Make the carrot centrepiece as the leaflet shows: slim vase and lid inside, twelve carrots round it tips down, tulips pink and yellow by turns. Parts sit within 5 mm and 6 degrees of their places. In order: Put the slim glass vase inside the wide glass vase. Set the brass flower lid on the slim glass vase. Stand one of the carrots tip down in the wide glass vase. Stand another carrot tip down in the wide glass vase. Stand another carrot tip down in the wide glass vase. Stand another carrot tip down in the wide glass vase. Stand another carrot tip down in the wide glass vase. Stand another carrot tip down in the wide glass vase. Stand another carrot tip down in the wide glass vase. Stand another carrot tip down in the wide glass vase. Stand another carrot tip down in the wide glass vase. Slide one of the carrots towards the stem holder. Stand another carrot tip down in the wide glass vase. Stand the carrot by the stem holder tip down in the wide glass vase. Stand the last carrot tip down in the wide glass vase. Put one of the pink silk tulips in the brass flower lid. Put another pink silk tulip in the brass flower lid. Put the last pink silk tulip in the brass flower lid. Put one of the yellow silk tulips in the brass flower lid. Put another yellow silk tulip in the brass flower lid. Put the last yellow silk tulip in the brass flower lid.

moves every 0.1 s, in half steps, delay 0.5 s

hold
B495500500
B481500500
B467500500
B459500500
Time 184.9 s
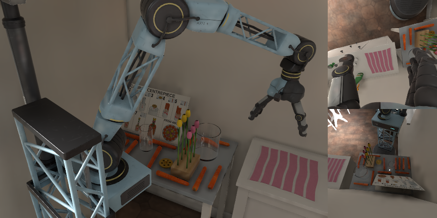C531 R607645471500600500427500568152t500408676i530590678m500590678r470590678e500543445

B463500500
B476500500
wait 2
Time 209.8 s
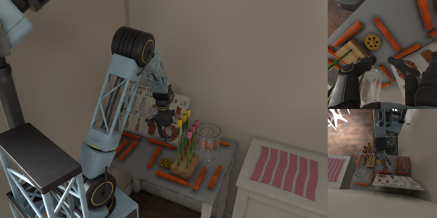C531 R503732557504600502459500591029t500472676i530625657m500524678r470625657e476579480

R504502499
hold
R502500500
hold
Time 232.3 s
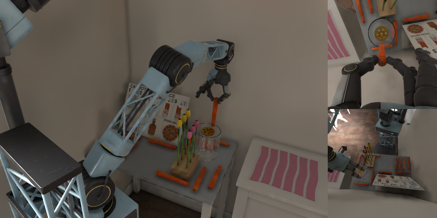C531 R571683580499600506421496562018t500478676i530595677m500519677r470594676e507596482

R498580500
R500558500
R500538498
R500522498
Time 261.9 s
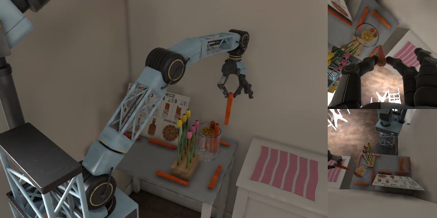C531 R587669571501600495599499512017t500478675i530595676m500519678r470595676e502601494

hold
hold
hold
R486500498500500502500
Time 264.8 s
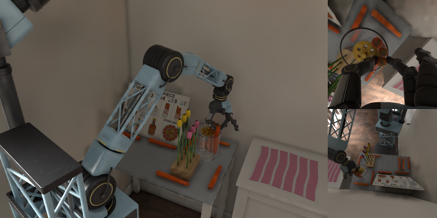C531 R576720570504600506599495512016t500479675i530595676m500518678r470595677e501598493

hold
hold
Rt500509497m500486495
Rt500503499m500496499
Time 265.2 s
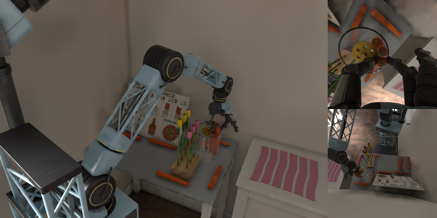C531 R576721570505600506599495512016t500479675i530595676m500518677r470595677e501598493

Rt500499500m500501500
hold
Rt500499500
Rt500499500m500501500
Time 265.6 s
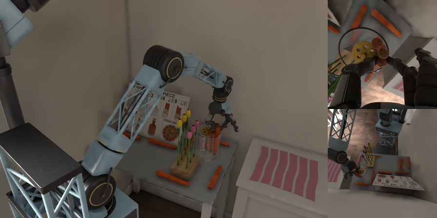C531 R576721570505600506599495512016t500479675i530595676m500518677r470595677e501598493

Rt500497500m500503500
Rt500493500i500511494m500506500r500511494
Rt500492500i500519490m500507500r500517491
Ri500520488m500504500r500522486
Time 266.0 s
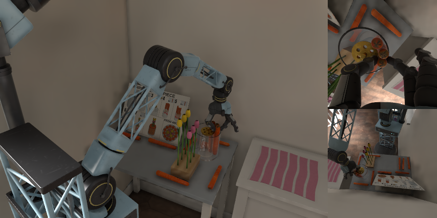C531 R576721570505600506599495512019t500478675i530595676m500520678r470595677e501598493

Rt500494501i500516489r500518487
Rt500499501i500510491r500511491
Ri500511491r500510492
R500498500t500501501
R500498500
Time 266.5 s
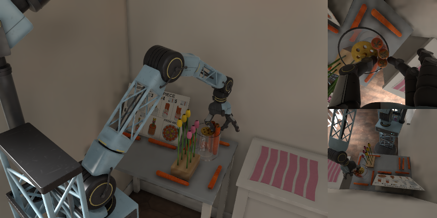C531 R576721570504600506599495512030t500473675i530605672m500526678r470604672e501599493

R500498500t500501500
R500496500t500501500r500501499
hold
R500492500
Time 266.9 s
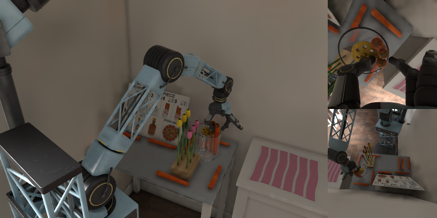C531 R576721570504600506599495512035t500469676i530618663m500527678r470620661e501599493

R500472500
R494448499
R471426497500502500500
R442414496500506500500
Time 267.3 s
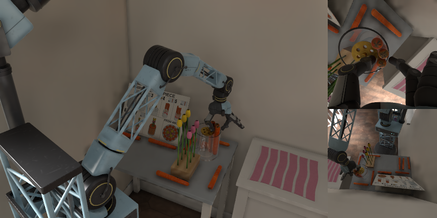C531 R576721570505600506599495512034t500470676i530624658m500527678r470624657e501598493

R414410495498508500500
R397412494498510500500
R389416493498510502500
R389416493498512502500
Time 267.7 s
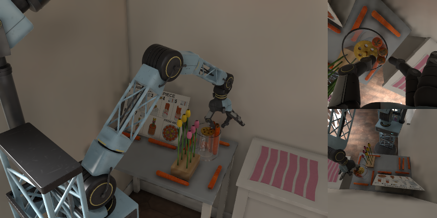C531 R576715570505600506599495512034t500470676i530624658m500527678r470625657e499596491

R389414493498512502500
R389414493496510503500
R389414493497510505500
R388418495497510505500
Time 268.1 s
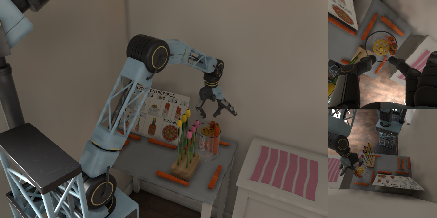C531 R560697569505600506600494507034t500470676i530624658m500527678r470625657e485585485

R381426494499512504500
R377442493498512502500
R373482492496514503500
R375526493497514505500
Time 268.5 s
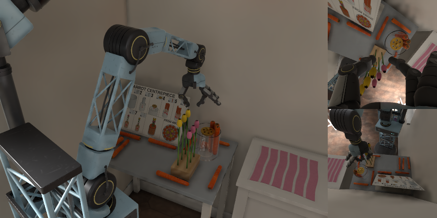C531 R537680567505600505600495498034t500470676i530624658m500527678r470625657e469575475

R388568495497512505500
R402592495498512502500
R412606497498512502500
R414610497501510504500
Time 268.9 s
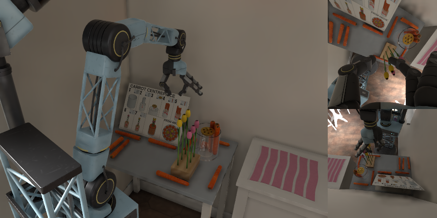C531 R510664566505600504599496489034t500470676i530624658m500527678r470625657e453568462

R416610496501510504500
R416610494500510502500
R414610495500510502500
R416610494500510502500
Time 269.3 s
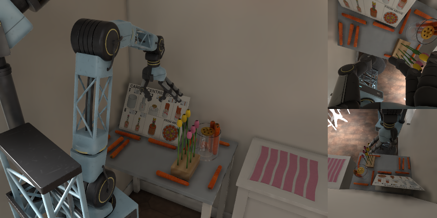C531 R487679564503600502598497479034t500470676i530624658m500527678r470625657e449567462

R418610494500512502500e504520556
R416610496500512502500e511524563
R416610496500510502500e514530569
R416608496500510502500e515536575
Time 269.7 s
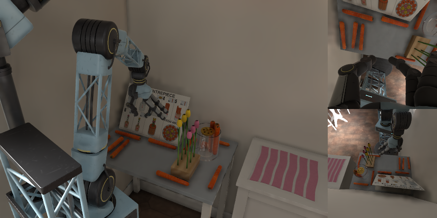C531 R471699563502600501596498473034t500470676i530624658m500527678r470625657e448568467

R420604496500510502500e518540578
R428592496500508502500e515540575
R446568495502506502500e514532554
R467542498502504502500e512522534
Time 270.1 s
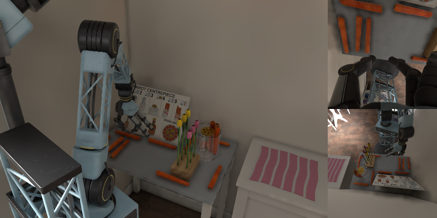C531 R451725562501600500593499464034t500470676i530624658m500527678r470625657e450574483

R487516498
hold
hold
hold
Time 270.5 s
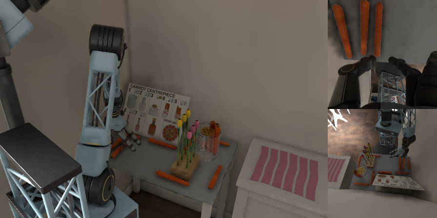C531 R437744561501600499591499458034t500470676i530624658m500527678r470625657e452581495

R502522500
R502542500500502500500e512524532
R502552500e519530541
R502548500e512528536
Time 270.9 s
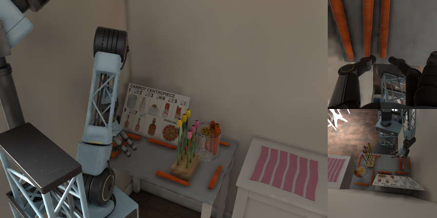C531 R433750561500600500590500457034t500470676i530624658m500527678r470625657e453584500

R500536498e505522530
R500526500
R502512500
hold
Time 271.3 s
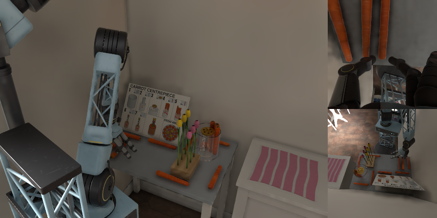C531 R433755561500600500590500456034t500470676i530624658m500527678r470625657e455588505

hold
Rt500504500m500497500
R502502498t500505500m500496500
hold
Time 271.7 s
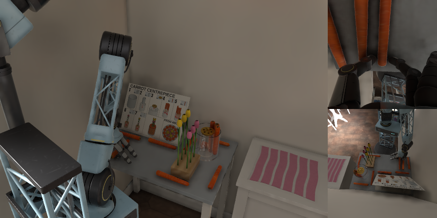C531 R433762561500600500590500456034t500471676i530624658m500527678r470625657e456591510

Rt500505500m500496501
Rt500505500m500496501
R502502500t500505500m500495500
Rt500501500m500499500
R500504500500502500500t500504499i500499500m500494498r500498502
